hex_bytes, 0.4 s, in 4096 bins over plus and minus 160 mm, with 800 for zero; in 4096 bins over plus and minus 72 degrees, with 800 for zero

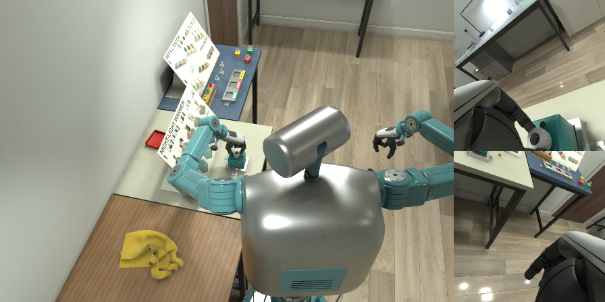R 552 1228 974, 6 98 -21, -57 21 80, 25, tips 15 19 124, 15 75 126, 6 43 74. L -30 1331 1082, -1 100 -1, -97 -1 -22, 13, tips 15 -27 124, 15 -65 125, 6 -44 66. Base. Camera 1419, -4 77 63, 100 6 0

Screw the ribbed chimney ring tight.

800800800800800800BF78008008008008008008008008007FB7F98028027FCC53FFF8008008008008008008027F27DE800800800
